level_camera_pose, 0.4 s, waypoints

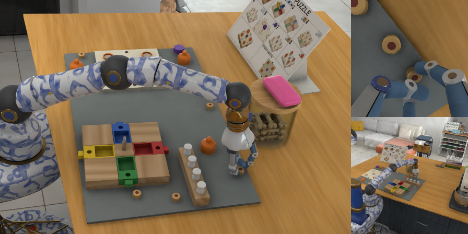R 283 1124 1142, 17 98 -3, 58 -13 -81, 23, tips 0 20 120, 16 8 147, -19 10 148. Base. Camera 1152, 6 64 77, 100 -9 0
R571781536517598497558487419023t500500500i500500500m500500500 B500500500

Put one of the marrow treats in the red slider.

R568771536517598497559487420021t500500501i499500499m503500499
